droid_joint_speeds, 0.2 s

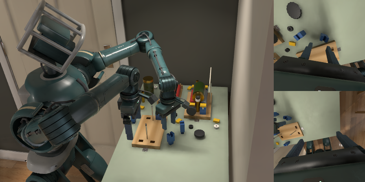R joints 130 33 -105 112 -56 86 -107, 363 -100 270, 0 0 -100, 0 -100 0, 110. L joints 105 35 -111 104 99 -76 31, 446 138 97, -1 0 -100, -56 -83 0, 46. Torso joints 383. Base. Camera 635 -919 957, -25 81 -53, 97 23 -9

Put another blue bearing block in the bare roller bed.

[0.00, 0.00, 0.00, 0.00, 0.00, 0.00, 0.01, 0.00, -0.14, -0.32, 0.04, -0.32, 0.00, 0.01, -0.36, 0.58, 0.000, 0.000, 0.000, 0.00]
